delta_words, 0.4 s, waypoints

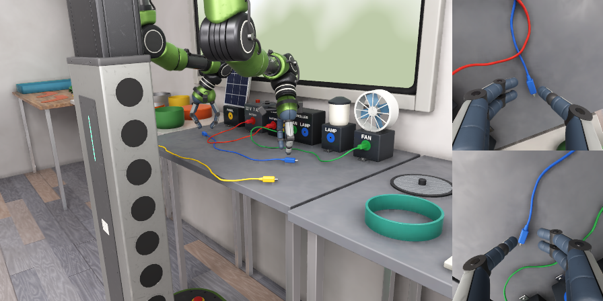R 166 322 1106, 0 100 3, -5 -3 100, 32, tips 0 -25 146, 12 24 146, -12 24 147. L -95 324 1473, 0 100 0, -100 0 -3, 32, tips 0 25 146, 12 -24 146, -12 -24 147. Base. Camera 371, -1 28 96, 100 5 0

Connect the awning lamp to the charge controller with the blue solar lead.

R right 1 down 7 near 6 tipnear 1 cw 1 open 1t500501500i500500500m500500500 L left 5 down 7 away 1 ccw 2 close 1t500500500i500501500m500500500 B500500500
